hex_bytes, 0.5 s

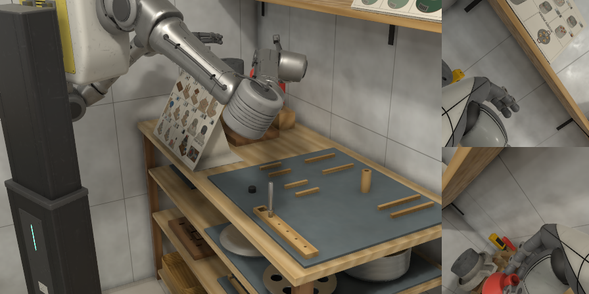R 135 395 1582, -61 35 70, 78 12 62, 15, tips 16 34 134, 26 63 135, 6 68 136, -11 47 60. L -47 328 1784, 76 0 -65, -65 -1 -76, 75, tips 11 -5 133, 26 -96 135, 7 -96 136, -11 -44 71. Base. Camera 1520, -1 37 93, 100 3 0

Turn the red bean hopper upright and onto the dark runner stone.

BB87BFCB498AB4F69BFF5800800800800800800800800800800800800800800800800800800465800800800800800800800800800800800800800800800
